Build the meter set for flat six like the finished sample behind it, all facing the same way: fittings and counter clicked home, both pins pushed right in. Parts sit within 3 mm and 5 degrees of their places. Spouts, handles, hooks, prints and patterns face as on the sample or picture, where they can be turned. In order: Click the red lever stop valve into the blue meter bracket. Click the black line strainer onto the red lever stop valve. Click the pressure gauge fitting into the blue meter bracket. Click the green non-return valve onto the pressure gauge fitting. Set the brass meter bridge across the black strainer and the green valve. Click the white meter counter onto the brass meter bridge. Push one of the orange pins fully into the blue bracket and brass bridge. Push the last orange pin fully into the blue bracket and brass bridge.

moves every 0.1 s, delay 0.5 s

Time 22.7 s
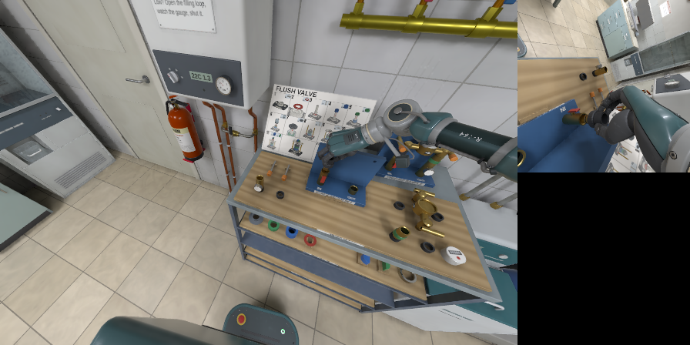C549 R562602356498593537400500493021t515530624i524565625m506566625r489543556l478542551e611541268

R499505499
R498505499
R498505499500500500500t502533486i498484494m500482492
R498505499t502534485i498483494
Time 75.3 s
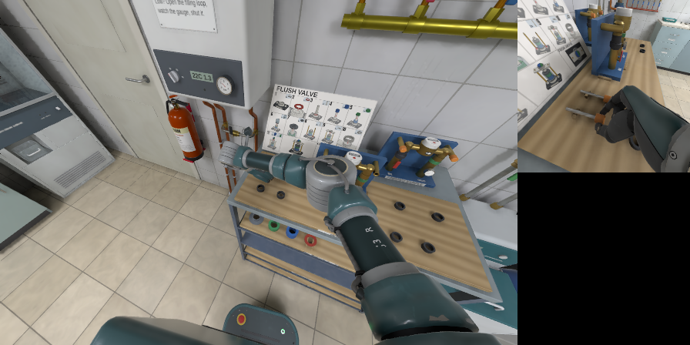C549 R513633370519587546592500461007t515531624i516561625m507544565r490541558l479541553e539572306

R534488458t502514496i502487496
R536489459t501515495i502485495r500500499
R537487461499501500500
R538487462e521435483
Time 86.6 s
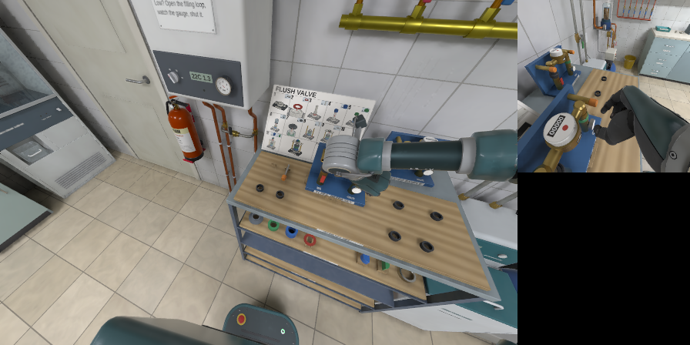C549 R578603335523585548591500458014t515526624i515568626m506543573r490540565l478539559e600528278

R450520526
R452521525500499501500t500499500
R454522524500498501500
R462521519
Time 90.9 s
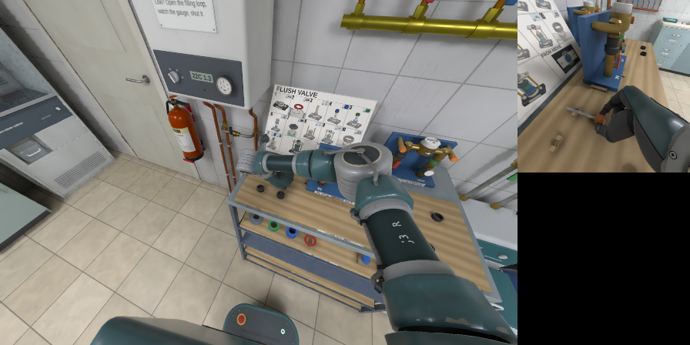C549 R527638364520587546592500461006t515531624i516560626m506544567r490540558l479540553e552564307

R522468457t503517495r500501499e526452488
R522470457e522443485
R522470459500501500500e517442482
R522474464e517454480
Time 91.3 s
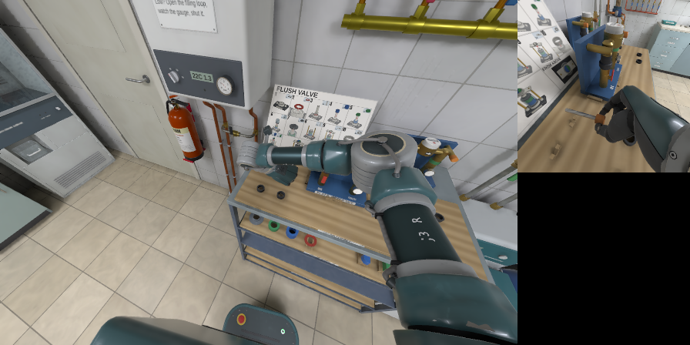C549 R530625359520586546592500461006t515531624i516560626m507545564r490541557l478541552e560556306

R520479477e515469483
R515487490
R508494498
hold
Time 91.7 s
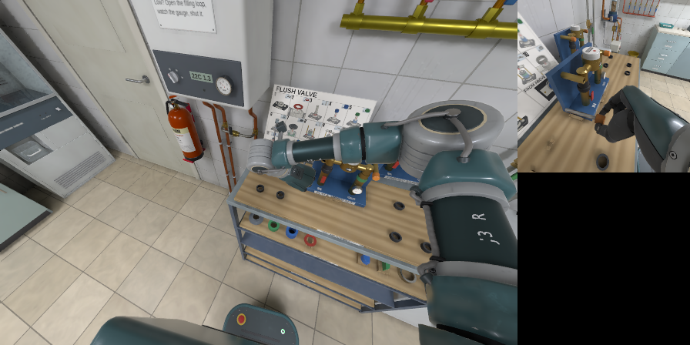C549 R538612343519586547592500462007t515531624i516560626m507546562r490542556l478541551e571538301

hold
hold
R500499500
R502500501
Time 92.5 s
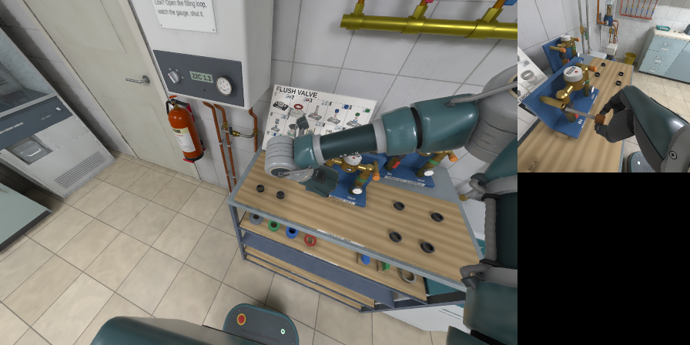C549 R547603333520586547592500461007t515531624i516560626m507546562r490542556l478541551e578525294

R502499505
R502499505
R501500505
R501500505
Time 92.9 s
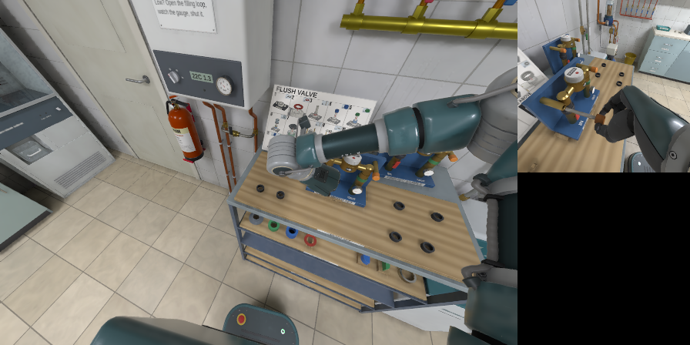C549 R548603334520586547592500461007t515531624i516560626m507546562r490542556l478541551e579525294

R501500506
R501499506
R501499505
hold
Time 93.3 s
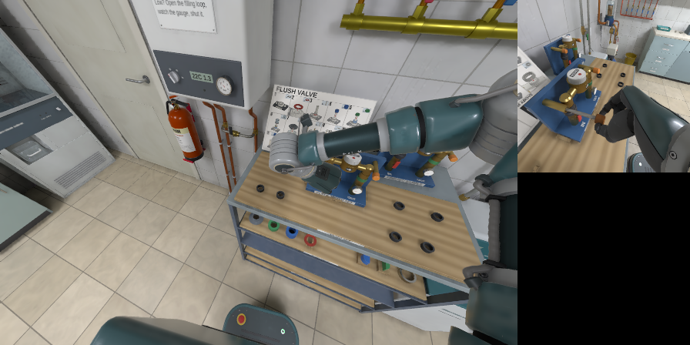C549 R550603336519586546592500461007t515531624i516560626m507546562r490542556l478541551e580525293

Rt504517495i502485495r499501500
hold
hold
R499500501t505520493i503482493m500500501
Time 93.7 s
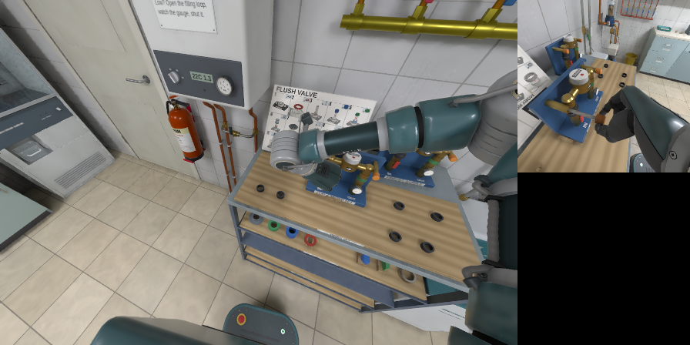C549 R551603338519586546592500461007t514531624i516560626m507546562r490542556l478541551e580525294

R500500503t506529488i505473487
R501500507t506531487i506471486
R502500511t506532487i506470486
R503500514
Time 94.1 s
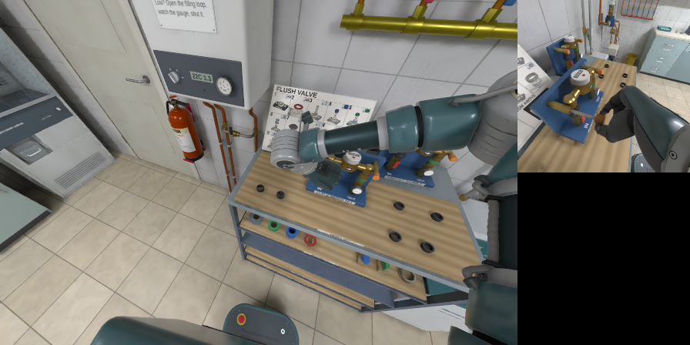C549 R551603339519586546592500461007t515531624i516560626m507545562r490543556l478541551e580525294

R504500515
R505499515
R505499513
R503499509
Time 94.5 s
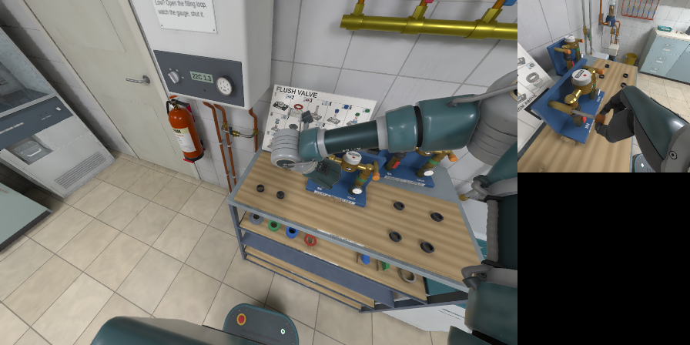C549 R551603340519586546592500461006t515532624i516560625m507545563r490543556l478541551e580526294

hold
hold
hold
hold
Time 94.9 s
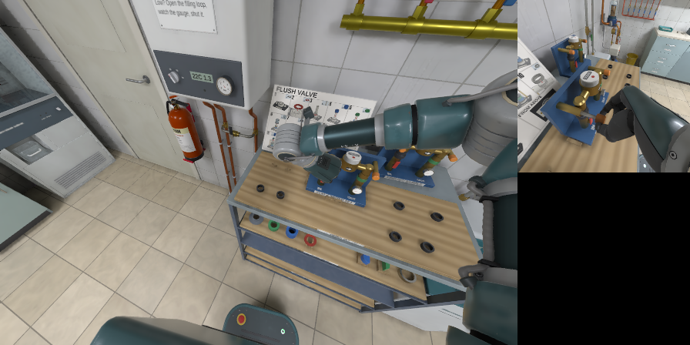C549 R553603346519587546592500461006t515532624i515560626m507545563r490543556l478541551e579527294

R500500502
R501500504
R502500506
R502500506
R502500506
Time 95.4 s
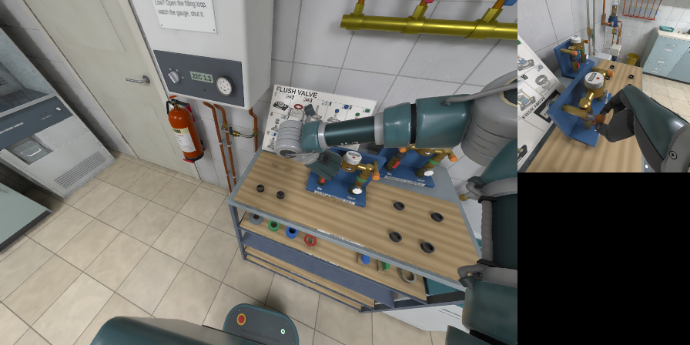C549 R554603348519586546592500461006t515532624i516560626m507545563r490543556l478541551e579527294

R502500506
R502499506
R502499506
R502500506
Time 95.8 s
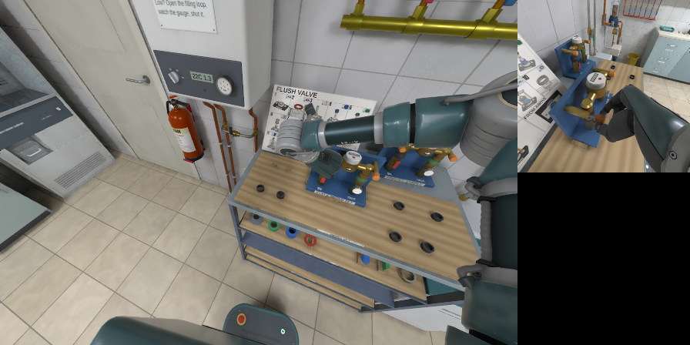C549 R555603350519586546592500461006t515532624i516560626m507545563r490543556l478541551e579527295

R502500506
R502500505
R503500507
R499500499
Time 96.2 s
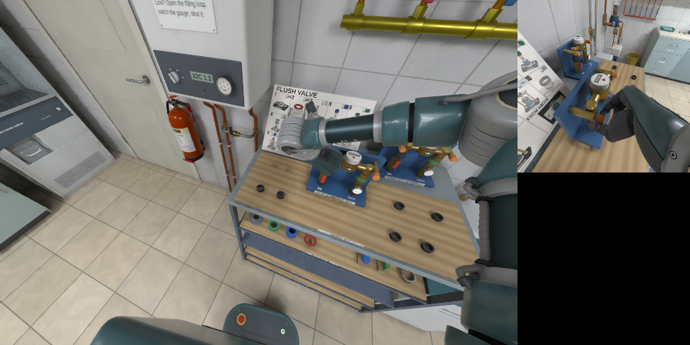C549 R556603352519587546592500461006t515532624i516560626m507545563r490543556l478541551e579527295

hold
hold
hold
hold
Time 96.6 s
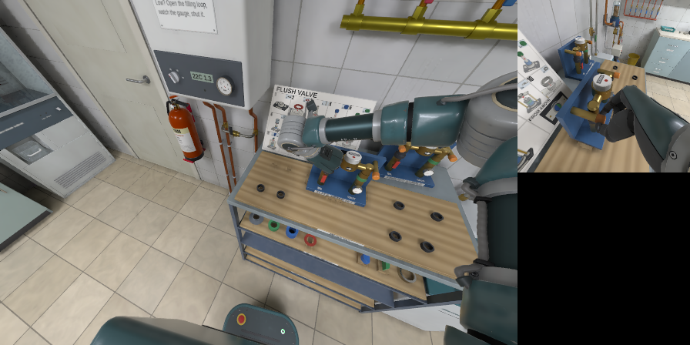C549 R556603354519587546592501461006t515532624i516560626m507545563r490543556l478541551e579528295

hold
R498499497
R498499496
R498499496
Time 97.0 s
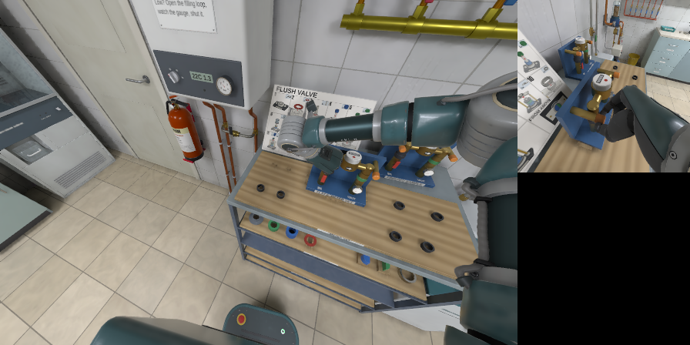C549 R556603353519586547592501461006t516532624i516560626m507545563r490543556l478541551e579528295

hold
hold
hold
Rt503517495i503484495
Rt499500500i500499500
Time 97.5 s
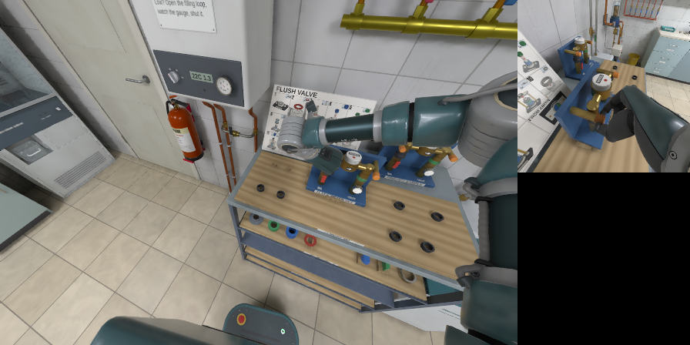C549 R556603352519586547592500461006t516532624i516560626m507545563r490543556l478541551e579527294

Rt500499500i500501500
Rt500499500i499501500
Rt500499499i499502499
Rt500498499i499502499
Rt500496499i500506499m500498503r500498503l500499501
Rt500497500i500505500m500500504r500497504l501498505
Rt500499500i500503500m500499507r500498507l500499504
Rm500500504l501499503
R497497495r500500504l500500502
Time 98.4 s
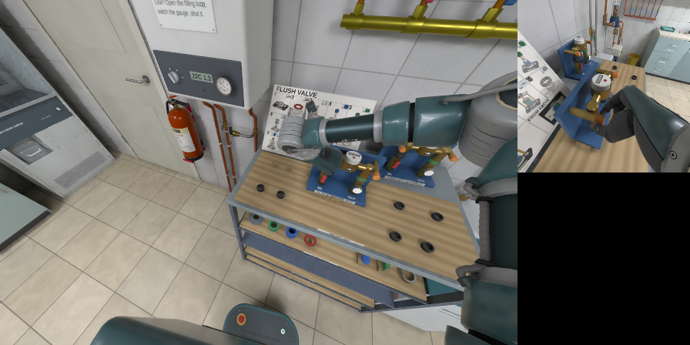C549 R556603352519586547592500461010t516529625i515562626m507546563r490543556l478541551e579527294

R493492486m500500502
R488484475r500500502l500500502
R484478466r500500502
R483475462t500499500i500501500m499500502l501500502e499477490
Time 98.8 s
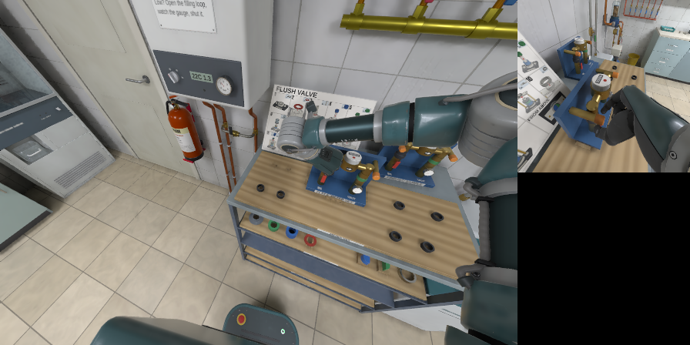C549 R556603352519586547592500461015t515526624i515568625m507545567r490540560l478540555e579527294

R483475463e493470489
R485479468i500501500m500500502e490470490
R488484476t500499500m500500502l500500501e489473491
R493491485e491481493
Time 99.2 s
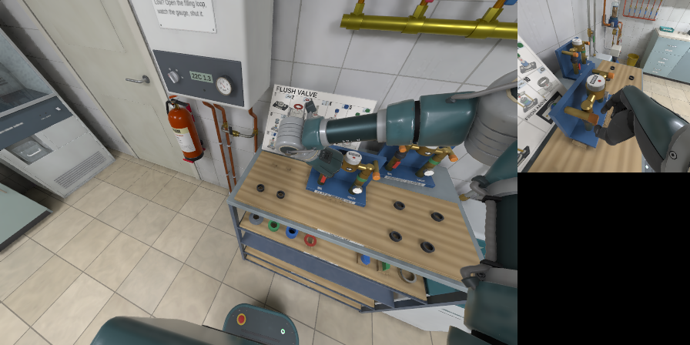C549 R554600347519586547592500461014t515526624i515567625m507544571r490540564l478540557e580525293

Re495491496
R498499498
hold
hold
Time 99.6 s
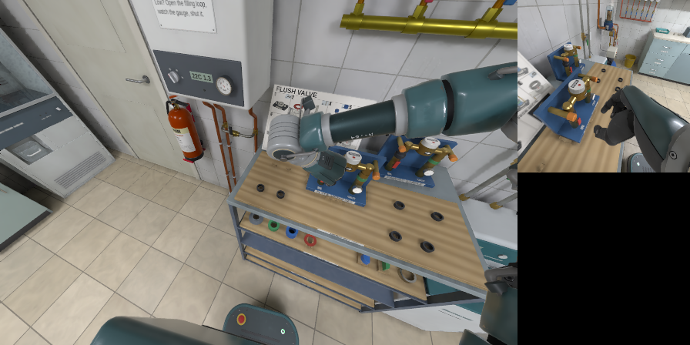C549 R548591333519586547592500461016t515526624i515568625m506544573r490540566l479540559e578514289

hold
hold
hold
hold
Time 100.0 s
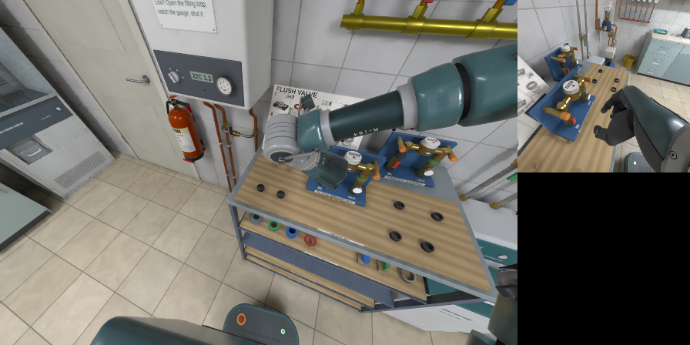C549 R546588329520586547592500461016t515525624i515569625m506544574r490540566l478539559e576509287

hold
hold
hold
hold
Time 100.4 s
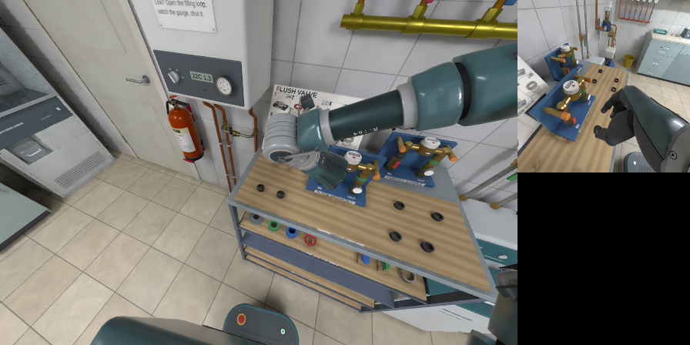C549 R546588329520586547592500461016t515525624i515569625m506544574r490540566l478539559e575509287

hold
hold
hold
hold
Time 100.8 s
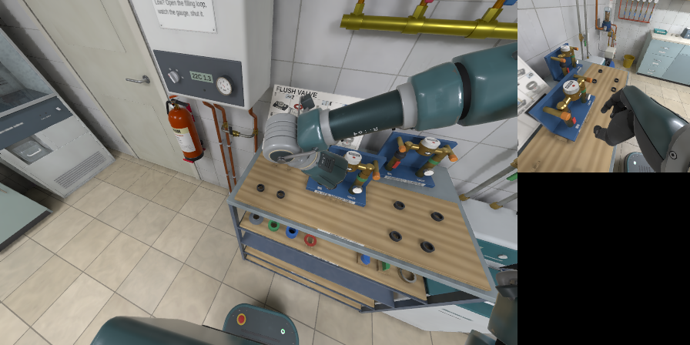C549 R546588329520586547592500461016t515525624i515569625m506544574r490540566l478539559e575509287

done
